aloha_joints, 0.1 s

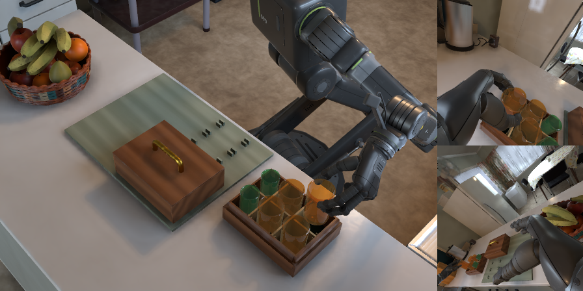R joints 75 51 -18 113 -78 63 -100, 454 -131 302, -14 97 -19, 99 14 -2, 96, tips 15 -12 123, 21 106 124, 4 106 125, -13 107 122, -28 104 102. L joints 145 119 -91 106 76 -72 66, 357 638 147, 72 -32 -61, -41 -91 0, 49, tips 15 -15 124, 23 -78 125, 6 -79 125, -11 -42 56, -22 -42 51. Torso joints 182. Base. Camera 868 1167 1039, -31 -60 -73, -90 44 2
[2.526, 2.074, -1.585, 1.843, 1.323, -1.262, 1.154, 0.51, 0.015, -0.015, 0.124, 0.023, -0.078, 0.125, 0.006, -0.079, 0.125, -0.011, -0.042, 0.056, -0.022, -0.042, 0.051, 1.310, 0.882, -0.319, 1.968, -1.369, 1.107, -1.741, 1.00, 0.015, -0.012, 0.123, 0.021, 0.106, 0.124, 0.004, 0.106, 0.125, -0.013, 0.107, 0.122, -0.028, 0.104, 0.102, 0.182, 0.000, 0.000, 0.000]

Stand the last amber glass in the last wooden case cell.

[2.548, 2.139, -1.667, 1.872, 1.298, -1.198, 1.134, 0.35, 0.016, -0.033, 0.121, 0.023, -0.070, 0.124, 0.006, -0.069, 0.123, -0.010, -0.042, 0.056, -0.021, -0.041, 0.051, 1.310, 0.882, -0.319, 1.968, -1.369, 1.107, -1.741, 1.00, 0.015, -0.012, 0.123, 0.021, 0.106, 0.124, 0.004, 0.106, 0.125, -0.013, 0.107, 0.122, -0.028, 0.104, 0.102, 0.182, 0.000, 0.000, 0.000]
